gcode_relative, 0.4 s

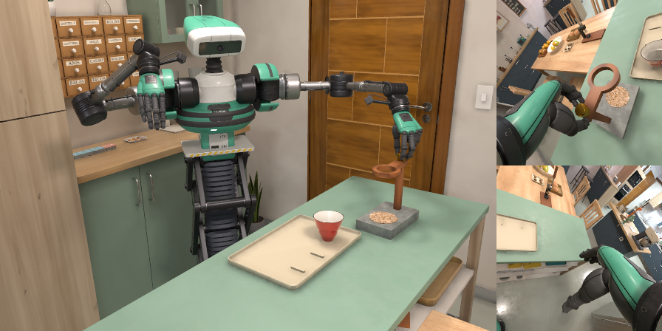R 464 -245 397, 0 0 -100, 100 0 0, 96, tips 15 -12 123, 21 106 124, 4 106 125, -13 107 122, -28 104 102. L 522 526 230, 0 0 -100, -100 10 0, 32, tips 15 -23 124, 24 -70 125, 6 -69 125, -9 -41 57, -22 -40 53. Base. Camera 1775 -295 674, -92 22 -31, 24 97 -3

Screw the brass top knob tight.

T2 G91 G1 X-0.3 Y0.0 Z-0.3 A-0.1 B0.0 C40.8 S34.7
T2 M100 (ring) -0.5 0.6 3.9
T2 M100 (little) 0.1 1.0 4.2
